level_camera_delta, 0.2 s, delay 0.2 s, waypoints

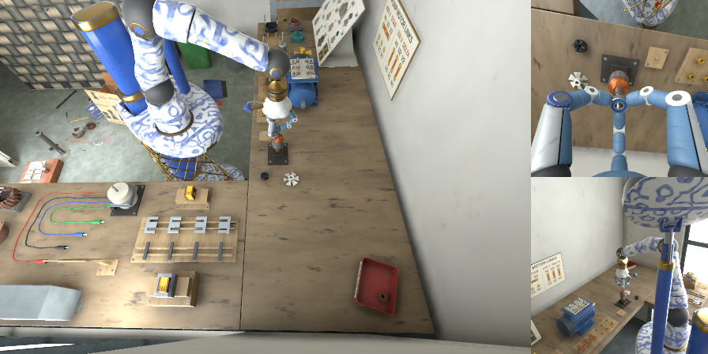R 5 665 588, 0 100 0, 38 0 92, 22, tips 0 -20 132, 17 9 132, -16 9 132. Base. Camera 812, -5 86 51, 100 5 0

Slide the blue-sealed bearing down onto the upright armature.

R500502500500500500506t500494506i505503506m495502506 B500500500
